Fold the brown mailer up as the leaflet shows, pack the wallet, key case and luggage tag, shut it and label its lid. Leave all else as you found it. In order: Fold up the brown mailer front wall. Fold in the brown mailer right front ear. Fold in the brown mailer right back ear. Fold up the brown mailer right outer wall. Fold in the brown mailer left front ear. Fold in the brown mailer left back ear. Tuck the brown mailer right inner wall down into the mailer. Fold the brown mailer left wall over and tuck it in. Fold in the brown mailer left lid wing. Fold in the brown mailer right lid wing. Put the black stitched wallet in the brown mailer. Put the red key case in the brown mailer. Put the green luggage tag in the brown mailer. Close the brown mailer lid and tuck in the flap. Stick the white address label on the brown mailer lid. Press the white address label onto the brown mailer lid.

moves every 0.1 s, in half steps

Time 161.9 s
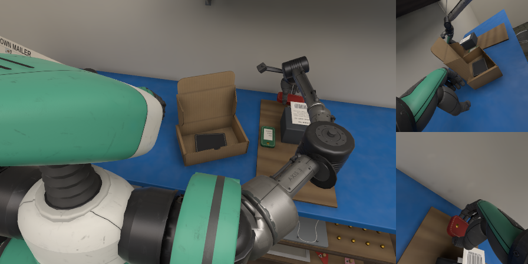C548 R582660442511599499533498594046t515511624i521571625m504573626r488570621l473568609e565606334 L462647396520598507408521467039t515481624i521426625m503426625r487425622l473424609e355629359

R500474500t499516498
R501454502
R499442498e503472497
R495442489
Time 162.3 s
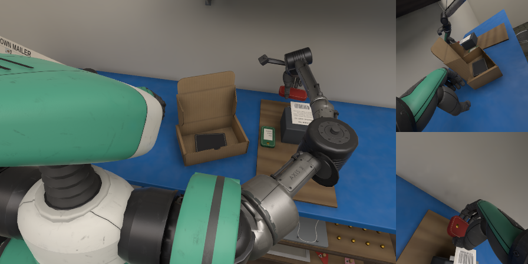C548 R581651442511599499533497594046t514511624i521571625m504573626r487570621l473568609e565603334 L462647396520598507408521467039t515481624i521426625m503426625r487425622l473424609e355629359

R491456471500492500500
R488472455500484500500
R487488444500472500500
R487496442500464500500
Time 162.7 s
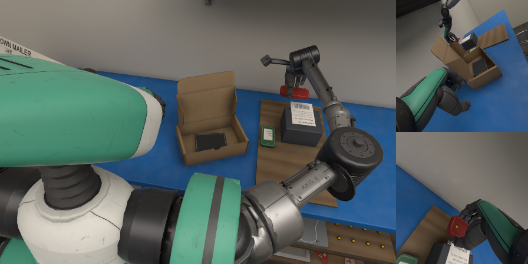C548 R579646434511599500523497597046t514511624i521571625m504573626r487570621l473568609e571601326 L462647396520598507408521467039t515481624i521426625m503426625r487425622l473424609e355629359

R486500440498460501500
R485502439498458501500
R484500441500458500500
R484502441501458502500
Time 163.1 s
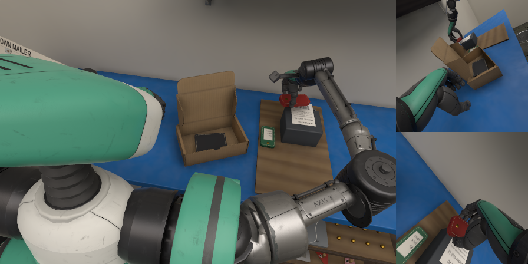C548 R576646421511599504492497600046t514511624i521571625m504573626r487570621l473568609e577602313 L462647396520598507408521467039t515481624i521426625m503426625r487425622l473424609e355629359

R486502440499458503500
R486502440498458501500
R484502441498458501500
R484502441498458501500
